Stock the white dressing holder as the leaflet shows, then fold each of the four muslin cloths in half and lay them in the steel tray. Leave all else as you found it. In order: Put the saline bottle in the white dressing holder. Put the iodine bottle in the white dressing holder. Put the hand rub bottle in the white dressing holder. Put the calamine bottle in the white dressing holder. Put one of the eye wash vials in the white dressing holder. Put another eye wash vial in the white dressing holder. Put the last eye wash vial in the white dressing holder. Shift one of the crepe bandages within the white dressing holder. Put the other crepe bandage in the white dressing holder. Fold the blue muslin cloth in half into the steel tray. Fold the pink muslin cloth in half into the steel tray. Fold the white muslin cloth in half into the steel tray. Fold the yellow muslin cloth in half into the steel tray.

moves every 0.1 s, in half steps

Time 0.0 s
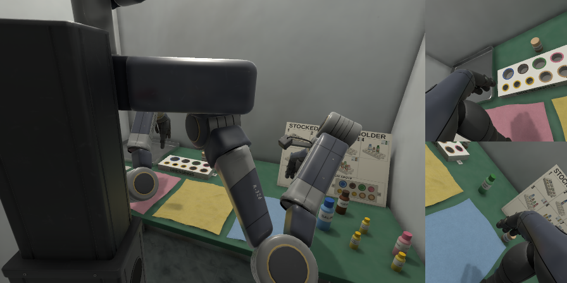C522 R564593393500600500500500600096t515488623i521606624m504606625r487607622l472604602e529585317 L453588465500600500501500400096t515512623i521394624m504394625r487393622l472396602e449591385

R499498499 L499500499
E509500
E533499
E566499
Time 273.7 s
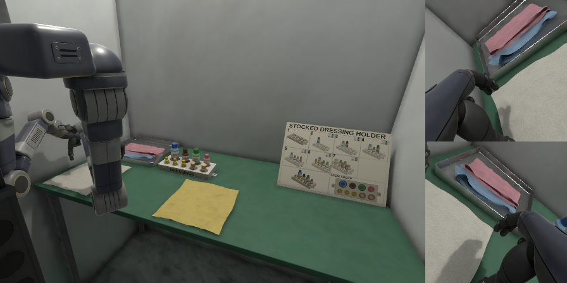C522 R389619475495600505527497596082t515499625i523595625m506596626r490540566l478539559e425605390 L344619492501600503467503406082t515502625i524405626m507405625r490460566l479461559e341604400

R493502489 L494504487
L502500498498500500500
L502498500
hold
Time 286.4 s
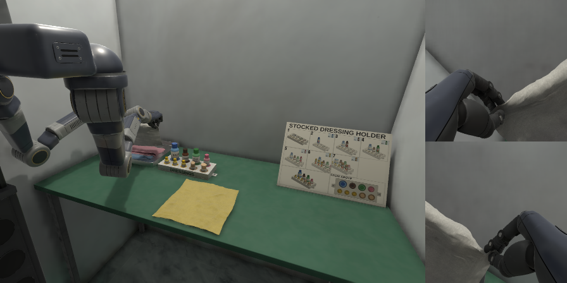C522 R424597544511584553523446581000t513541623i525549625m506557623r490543556l478542551e420592421 L377597560518584551472554421000t516459622i523444624m506445624r490457556l478458551e326597449

R521512558 L521510558504500498500
R521510558504500500500 L523510558506500497500
R521510556506500499500 L521512556
R523512556506500499500 L521510556504500500500
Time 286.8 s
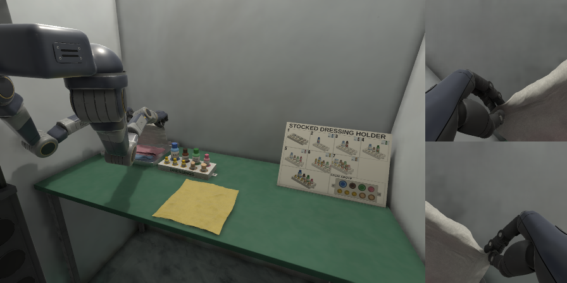C522 R429600558512582555522444580000t513541623i525549625m506558623r490543556l478542551e421585431 L382600573519583553473556422000t515459622i523444624m506445624r490457556l478458551e329591459

R523510558 L521508556506500499500
R521508554504500500500 L521508552
R512504531 L512504531
L503500508502500500500
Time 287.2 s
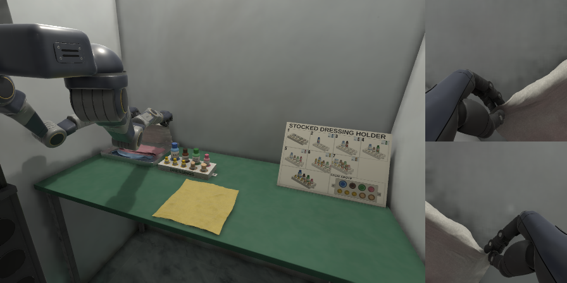C522 R433602569512581557522442578000t513541623i525549625m506558623r490543556l478542551e424575440 L386602585520581555473558423000t515459622i523444624m506445624r490457556l478458551e333585467

hold
L499496494
hold
hold
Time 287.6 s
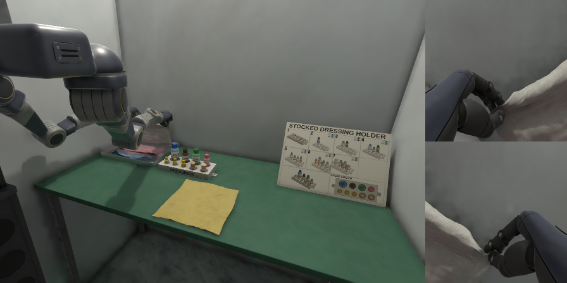C522 R433602569512581557522441578000t513541623i525549625m506558623r490543556l478542551e424575440 L386602584520581555473559424000t515459622i523444624m506445624r490457556l478458551e333585467

R503500496
hold
hold
hold
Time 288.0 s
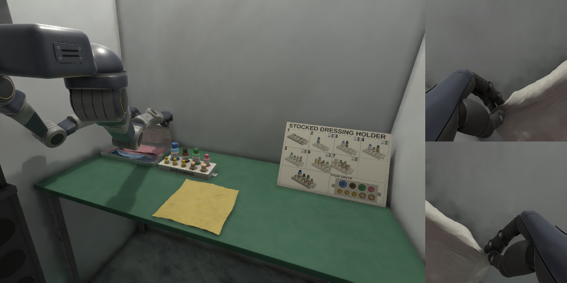C522 R433602569512581557522441578000t513541623i525549625m506558623r490543556l478542551e424575440 L386602585520581555473559424000t516459622i523444624m506445624r490457556l478458551e333585467

hold
hold
hold
hold
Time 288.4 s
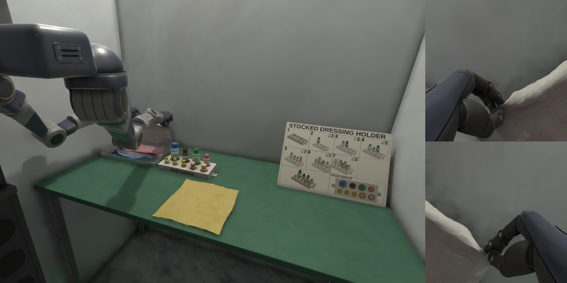C522 R433602569512581557522441578000t513541623i525549625m506558623r490543556l478542551e424575440 L386602585520581555473559424000t516459622i523444624m506445624r490457556l478458551e333585467

hold
hold
hold
hold
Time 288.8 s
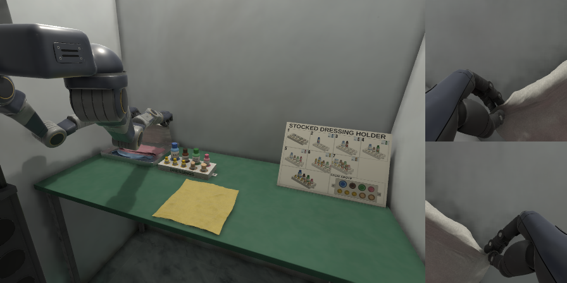C522 R433602569512581557522441578000t513541623i525549625m506558623r490543556l478542551e424575440 L386602585520581555473559424000t516459622i523444624m506445624r490457556l478458551e333585467

hold
hold
hold
hold
R501504496 L499504494
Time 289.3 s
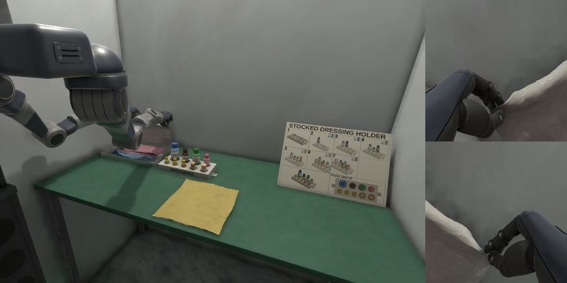C522 R433602569512581557522441578000t513541623i525549625m506558623r490543556l478542551e424575440 L386602584520581555473559424000t516459622i523444624m506445624r490457556l478458551e333585467

R501510496 L497508492
R501514496 L497510492
R499512494 L499510490
R499512492 L497510488
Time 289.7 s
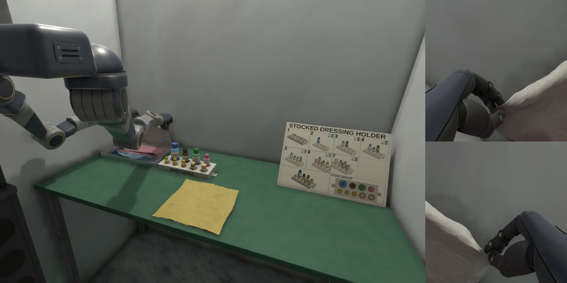C522 R433606569512581557522441578000t513541623i525549625m506558623r490543556l478542551e425575440 L385605583520581555473559424000t516459622i523444624m506445624r490457556l478458551e332586466

R499512490 L496510486
R501510490 L496510486
R499510488 L496512486
R498510486 L499512490
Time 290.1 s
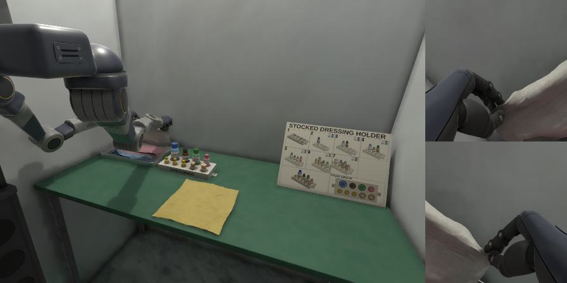C522 R432609567512581557522441578000t513541623i525549625m506558623r490543556l478542551e425577439 L384608581520581555473559424000t516459622i523444624m506445624r490457556l478458551e332588463

R498510482 L499516494
R496512480 L501518496
R496512480 L501518494
R495512476 L497514488
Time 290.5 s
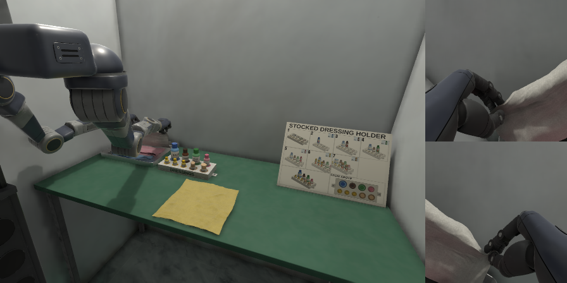C522 R431612564512581557522441578000t513541623i525549625m506558623r490543556l478542551e425580436 L384612580520581555473559424000t516459622i523444624m506445624r490457556l478458551e332589462

R495512472 L494512481
R492514471 L493512475
R492514471 L493512475
R492514471 L493514477
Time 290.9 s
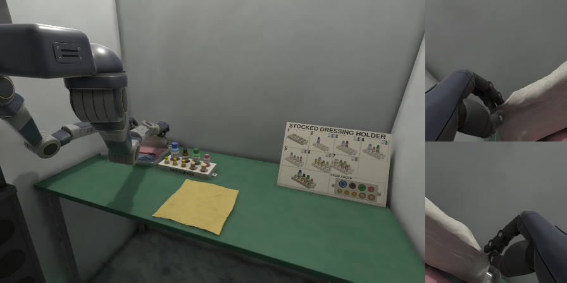C522 R429616558512581557522441578000t513541623i525549625m506558623r490543556l478542551e423586430 L383615575520581555473559424000t516459622i523444624m506445624r490457556l478458551e331593457

R493516473 L495518476
R493518473 L493520477
R492518471 L493518477
R492520471 L493520475
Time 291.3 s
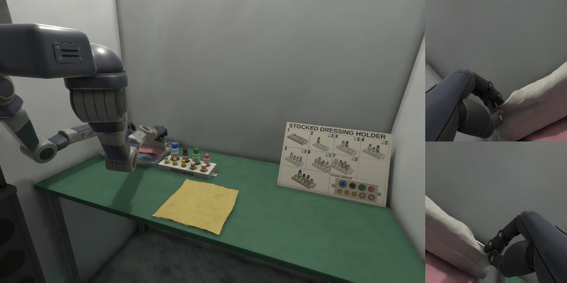C522 R427620552512581557522441578000t513541623i525549625m506557623r490543556l478542551e423590425 L381620571520581555473559424000t516459622i523444624m506445624r490457556l478458551e330596453

R492520471 L493522473
R490522469 L493522475
R492522471 L493520477
R498512482 L496514484
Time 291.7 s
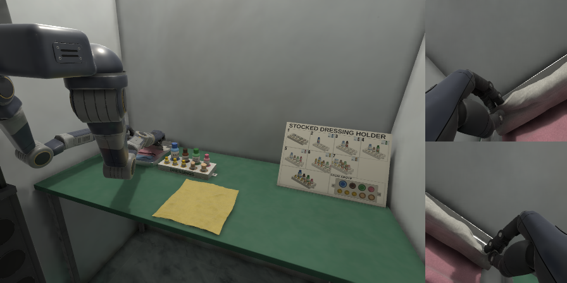C522 R425625547512581557522441578000t513541623i525549625m506557623r490543556l478542551e423594419 L379625566520581555473559424000t516459622i523444624m506445624r490457556l478458551e329598447

hold
R500498498 L500498498
hold
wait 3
R500496498
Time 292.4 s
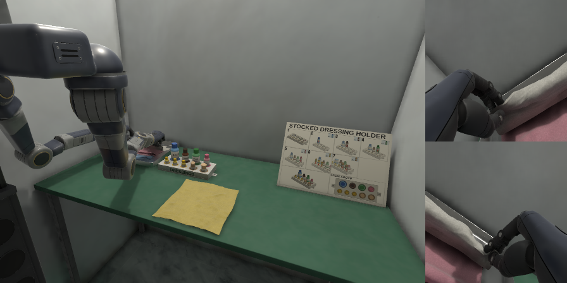C522 R425625547512581557522441578000t513541623i525549625m506557623r490543556l478542551e423594419 L379625566520581555473559424000t516459622i523444624m506445624r490457556l478458551e329599446

hold
hold
hold
R499506490 L497506490
R496512484 L496512482
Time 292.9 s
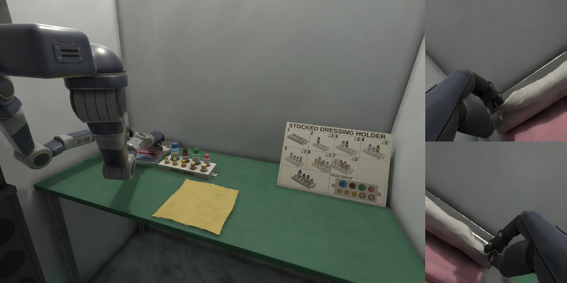C522 R424626546512581557522442578000t513541623i525549625m506557623r490543556l478542551e423595418 L379626564520581555473559424000t516459622i523444624m506445624r490457556l478458551e329599446

R496514480 L495514478
R496512480 L495512478
R496514480 L493514479
R496514480 L493516477
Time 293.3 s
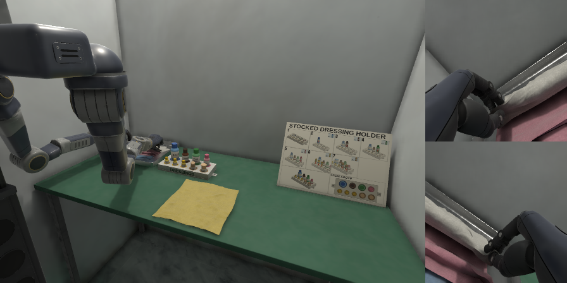C522 R423629542512581557522441578000t513541623i525549625m506557623r490543556l478542551e423597415 L377630560520581555473559424000t516459622i523444624m506445624r490457556l478458551e328601441

R496514480 L493516477
R496514480 L494514481
R496506486 L496508486
R499502494
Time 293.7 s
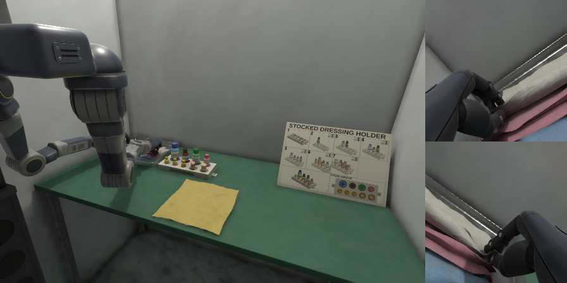C522 R422632539512581557522441578000t513541623i525549625m506557623r490543556l478542551e424598412 L376632557520581555473559424000t516459622i523444624m506445624r490457556l478458551e328602438

hold
hold
L502490504500502500500
L503482508500506500500
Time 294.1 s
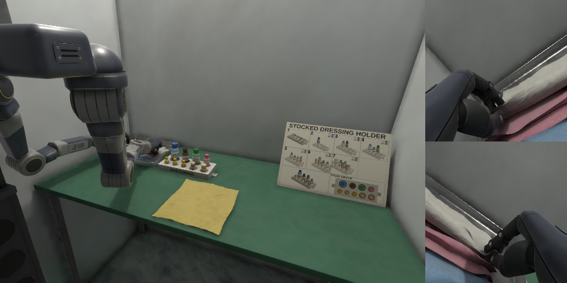C522 R422632539512581557522441578000t513541623i525549625m506557623r490543556l478542551e424598412 L377631558520581555472559424000t516459622i523444624m506445624r490457556l478458551e327602438

L505482509500508500500
L506486513500508500500
L510492515500510500500
L508496515500510500500
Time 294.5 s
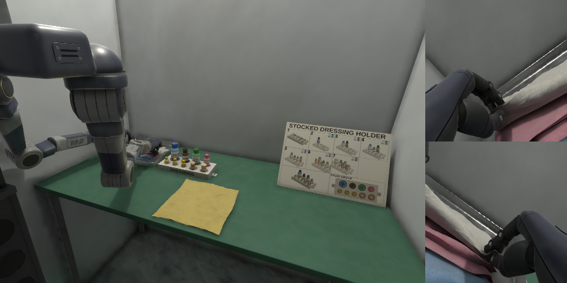C522 R422632539512581557522441578000t513541623i525549625m506557623r490543556l478542551e424598412 L378629561524581553467559426000t516459622i523444624m506445624r490457556l478458551e321598445

L508502513500508500500
L507508511500508500500
L500496498500500500500
hold
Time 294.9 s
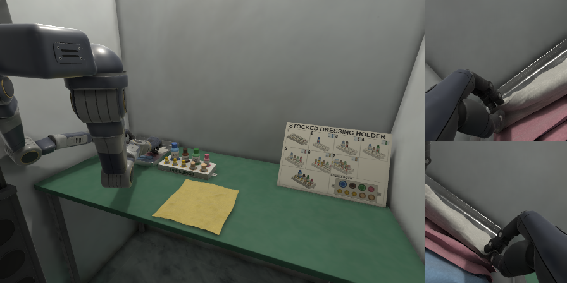C522 R422632539512581557522441578000t513541623i525549625m506557623r490543556l478542551e424598412 L379630562525581552465558426000t516459622i523444624m506445624r490457556l478458551e318596448

hold
hold
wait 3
Le514506496
Le521510491
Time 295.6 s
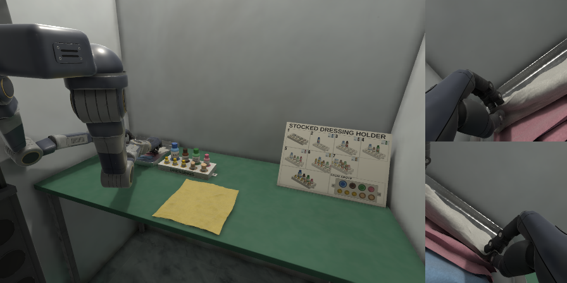C522 R422632539512581557522441578000t513541623i525549625m506557623r490543556l478542551e424598412 L379630562525581552466558426000t516459622i523444624m506445624r490457556l478458551e319596448

R500498498 Le523510491
Le523508491
Le525508493
L502498498e527508491
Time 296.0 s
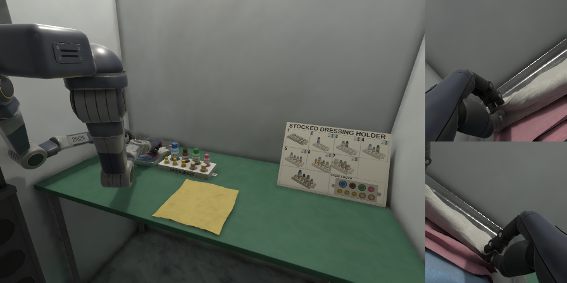C522 R422632539512581557522441578000t513541623i525549625m506557623r490543556l478542551e423598412 L379630562525581552465558426000t516459622i523444624m506445624r490457556l478458551e324599445

Le529508492
L500498498502500500500e531506492
Le531506492
Le533504494
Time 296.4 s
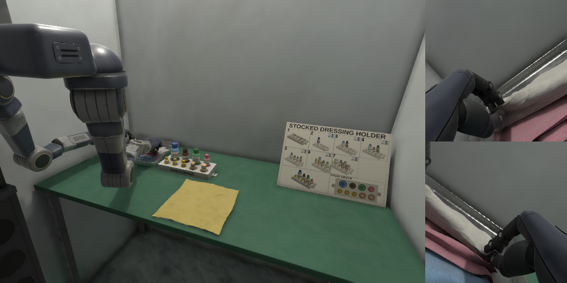C522 R422632539512581557522441578000t513541623i525549625m506557623r490543556l478542551e424598412 L379630562526581553466559427000t516459622i523444624m506445624r490457556l478458551e331600443

hold
Le514502500
hold
hold
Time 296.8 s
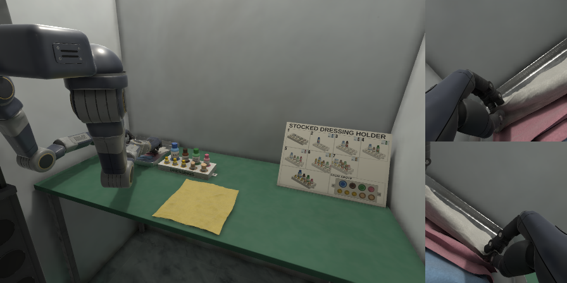C522 R422632539512581557522441578000t513541623i525549625m506557623r490543556l478542551e424598412 L379630562526581553465559427000t516459622i523444624m506445624r490457556l478458551e334601442

hold
L499498494494494503500
L497502488491488505500
L496506484489488505500
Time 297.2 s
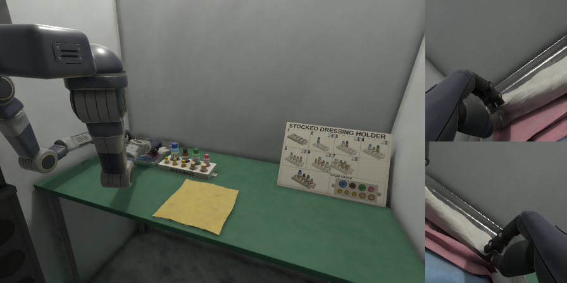C522 R422632539512581557522441578000t513541623i525549625m506557623r490543556l478542551e424598412 L378631560521584550468554422000t515459622i523444624m506445624r490457556l478458551e337602440

L494508483489490505500
L495504489493494505500
hold
hold
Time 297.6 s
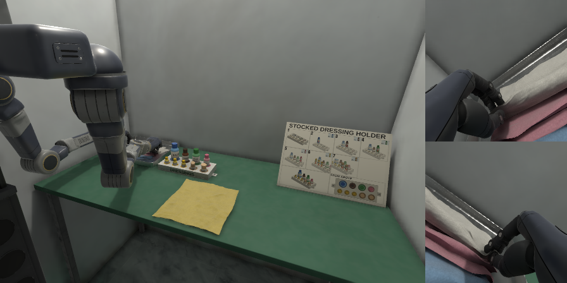C522 R422632539512581557522441578000t513541623i525549625m506557623r490543556l478542551e424598412 L377632559517587547470550419000t515459622i523444624m506445624r490457556l478458551e340602439

hold
L500498498
Lt500497499i500502499m500501499r500500501
L500498498500498500500t500504501i500496500m500495501r500501502l500501501
L500496498500496500500t500513502i500490501m500489502r500501505l500501504
L501496496t499515502i500489501m500488501r500502505l501502505
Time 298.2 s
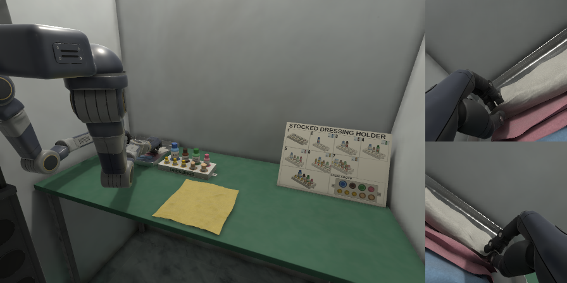C522 R422632539512581557522441578000t513541623i525549625m506558623r490543556l478542551e424598412 L377631559517587547471550418008t515463623i523439625m506440624r490458558l478459552e341602438

L501494496m500492501l501501504
L500494496r500500502
L500494496r500500502l500500502
L499494494r500500502
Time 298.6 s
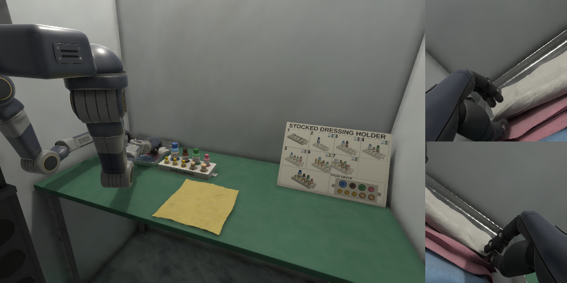C522 R422632539512581557522441578000t513541623i525549625m506558623r490543556l478542551e424598412 L377631558516587547471550418027t515474624i523432625m506432625r490459563l478460557e341602438

L499492494r500500502l500500502
L499488492498500500500r500500502
L497480488494500503500
L494472485492500503500r500501501l501500501
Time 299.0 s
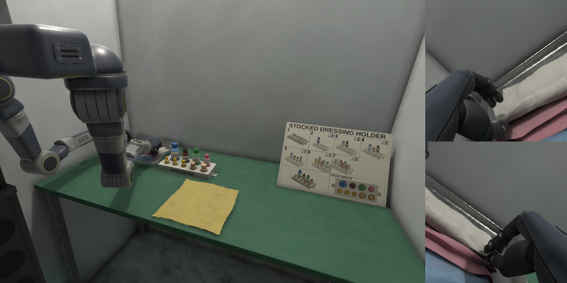C522 R422632539512581557522441578000t513541623i525549625m506558623r490543556l478542551e424598412 L376628557516588545471548417027t515474624i523432625m506432625r490459565l478460559e341602437

L494464481490500503500r500501501
L491458479487500506500
L489452477483500506500l500501500
L487448475479500507500
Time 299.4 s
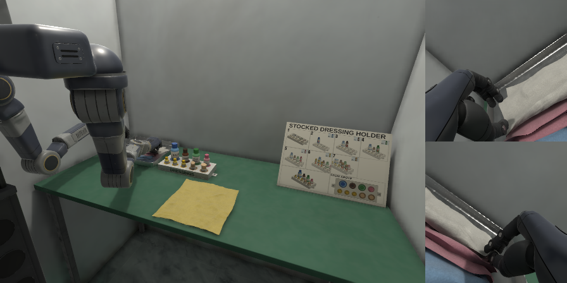C522 R422632539512581557522441578000t513541623i525549625m506558623r490543556l478542551e424598412 L374620552513592536469538413027t515474624i523432625m506432625r490460566l479461559e342602438

L489458479483500506500
L495480489
hold
L500498498
hold
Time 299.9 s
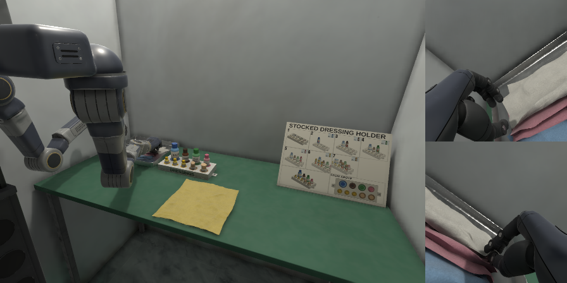C522 R422632539512581557522441578000t513541623i525549625m506558623r490543556l478542551e424598412 L372615549510595529469531410027t515474624i523432625m506432625r490460566l478461559e342601441

Lt499511500i499502500m499499500
L502498498t498511502i499506499
Lt498511501m499499500
Lt498507501i500506499m499500500
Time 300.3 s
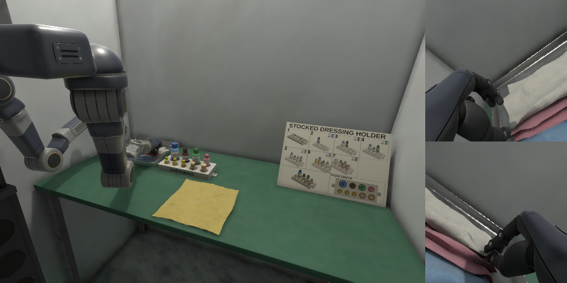C522 R422632539512581557522441578000t513541623i525549625m506558623r490543556l478542551e424598412 L372615549510595529468531410037t513486625i522437624m505431625r490460566l478461559e342601441

Lt498508500i500506498
Lt499507500i500505498
Lt499507500i499505498
Lt499506500i499505498
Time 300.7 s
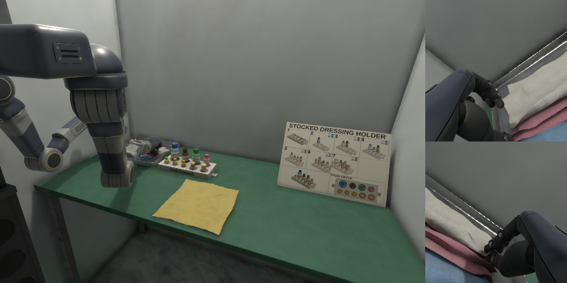C522 R422632539512581557522441578000t513541623i525549625m506558623r490543556l478542551e424598412 L372615549510595529468531410042t511495625i522444622m504431625r490460566l478461559e342601441

Lt499506500i499505498
Lt499506500i500505498
Lt499507499i500505498
Lt499509498i499505498
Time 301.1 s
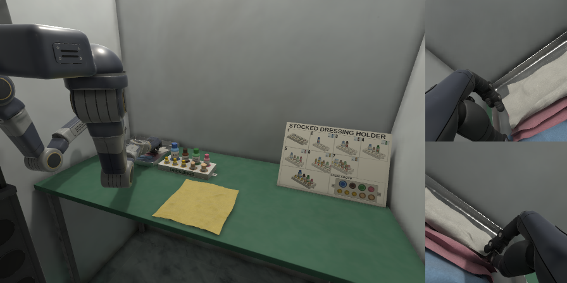C522 R422632539512581557522441578000t513541623i525549625m506558623r490543556l478542551e424598412 L372615549510595529468531410047t510503625i522451619m504431625r490460566l478461559e342601441

Lt499509498i499505498
L501504508496500500500i499510494
L501512524488500503500i499510494
L502518534481500506500i500508495
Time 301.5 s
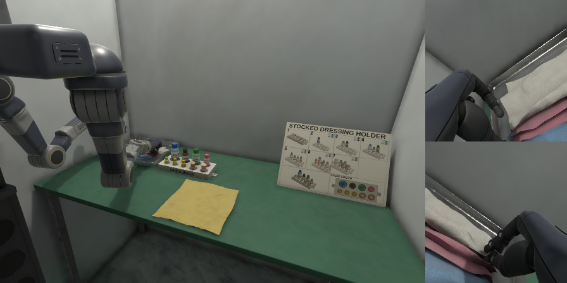C522 R422632539512581557522441578000t513541623i525549625m506558623r490543556l478542551e424598412 L373617553508597523468525409049t509511623i520462613m504431625r490460566l478461559e343600444

L503520538481500508500t500501500i500504496
L501520538481500508500
L501520536481500506500i500502497
L502520532483500506500i500502497
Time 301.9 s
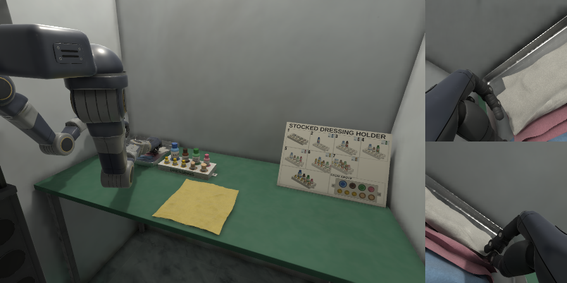C522 R422632539512581557522441578000t513541623i525549625m506558623r490543556l478542551e424598412 L373622561503600508467508406048t509512623i520465609m504431625r490460566l478461559e346592457

L503528528485500506500i500502497
L503532524485500506500i499501497
L505532522485500506500i499501497
L504524516491500505500i500501497
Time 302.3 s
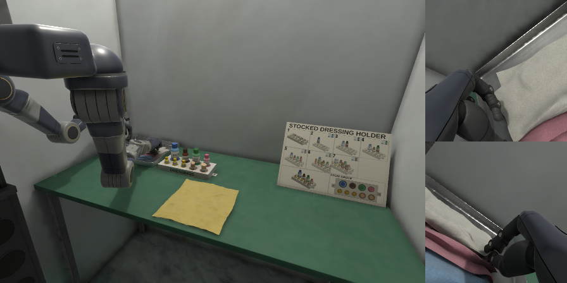C522 R422632539512581557522441578000t513541623i525549625m506558623r490543556l478542551e424598412 L373629566499600496466495406047t509511623i519467605m504431625r490460566l478461559e347583468

L501510506i500501497
L500500498i500501497
Li500501497
L501498496500500500500i500501497
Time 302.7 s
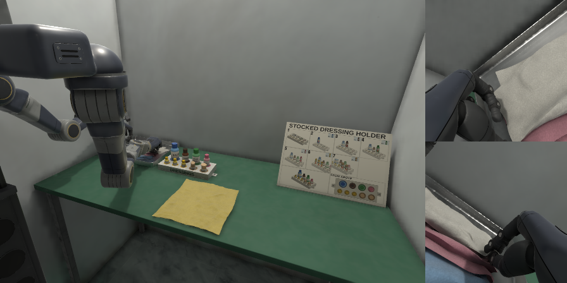C522 R422632539512581557522441578000t513541623i525549625m506558623r490543556l478542551e424598412 L373630567498600495467495406046t509511623i519468601m504431625r490460566l478461559e348581469

L504502498502500500500i500501497
L505512495508500497500i500501497
L505518493508500497500i500501497
L503516494i500500497
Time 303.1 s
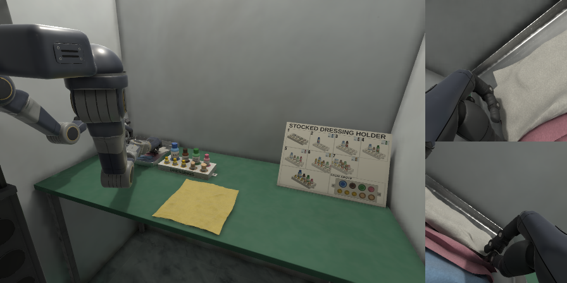C522 R422632539512581557522441578000t513541623i525549625m506558623r490543556l478542551e424598412 L374633566499600499467499406046t509511623i519470597m504431625r490460566l478461559e348583467

L501514496i500500497
L501514496i500500497
L502508498i500500497
Li500500497
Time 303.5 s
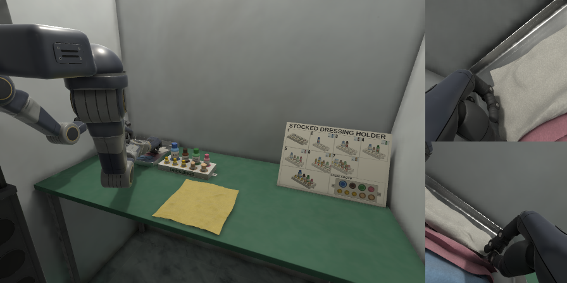C522 R422632539512581557522441578000t513541623i525549625m506558623r490543556l478542551e424598412 L374635566499600499467499406045t509511623i519470592m504432625r490460566l478461559e348584467

L500500496i500500497
Li500500496
hold
Li500500497
Li500500497m500492500
Li500500497
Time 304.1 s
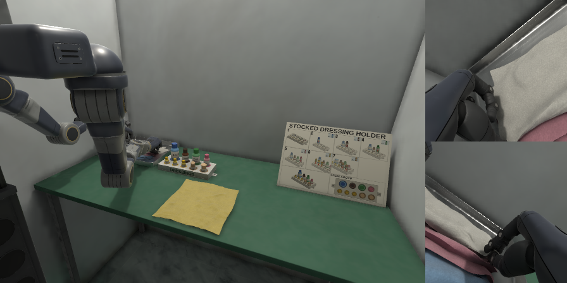C522 R422632539512581557522441578000t513541623i525549625m506558623r490543556l478542551e424598412 L374636566499600499467499406047t509511623i519470586m504429625r490460566l478461559e347584467

Li500499497m500492500
Li500499497m500491501
Li500499497
Li500499497
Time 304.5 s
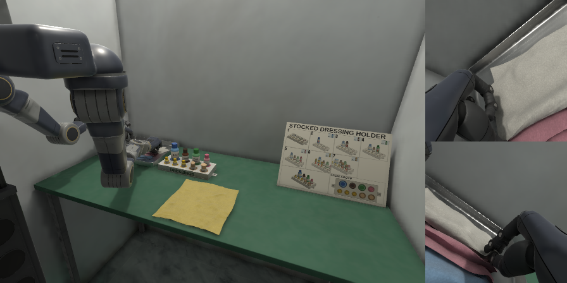C522 R422632539512581557522441578000t513541623i525549625m506558623r490543556l478542551e424598412 L374635566499600499467499406051t509511623i519468582m504422625r490460566l478461559e347584467

Li500499497
Li500499497
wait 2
L502502498506500497500
L500504496508500497500
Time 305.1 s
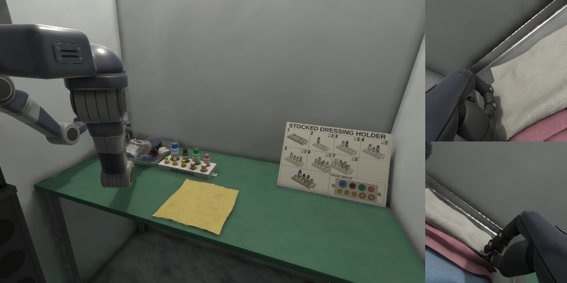C522 R422632539512581557522441578000t513541623i525549625m506558623r490543556l478542551e424598412 L374636566500600501467501406052t509511623i519467579m504421625r490460566l478461559e347585466

L500504496506500497500
hold
hold
L500504496
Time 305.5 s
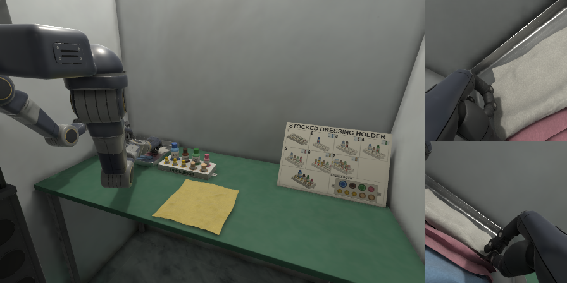C522 R422632539512581557522441578000t513541623i525549625m506558623r490543556l478542551e424598412 L374635566501600503467503406054t508512622i519467579m504419625r490460566l478461559e347585465

Lm500491500
Lm500490500
hold
hold
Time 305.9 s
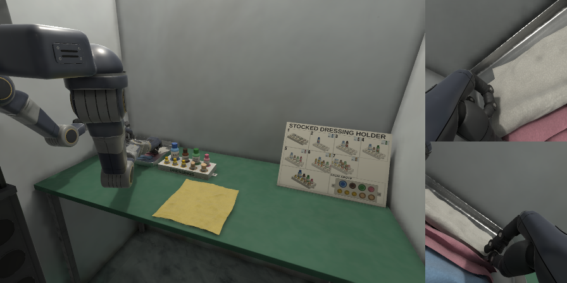C522 R422632539512581557522441578000t513541623i525549625m506558623r490543556l478542551e424598412 L374635566501600503467503406058t508512622i519467579m504410625r490460566l478461559e347586465

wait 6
Lm500488499
hold
Lm500489499
Lm500494500
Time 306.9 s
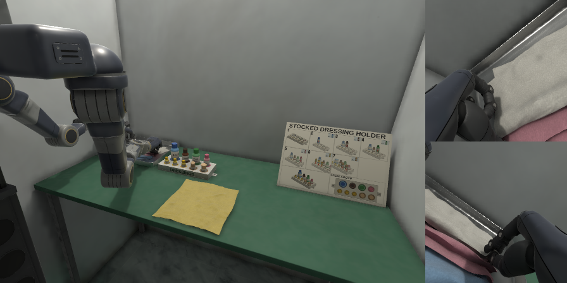C522 R422632539512581557522441578000t513541623i525549625m506558623r490543556l478542551e424598412 L374635566501600503467503406064t508512622i519467579m504398624r490460566l478461559e347586465

Lm500496501
Lm500497501
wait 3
L500506496500500500500
L500506498498500502500
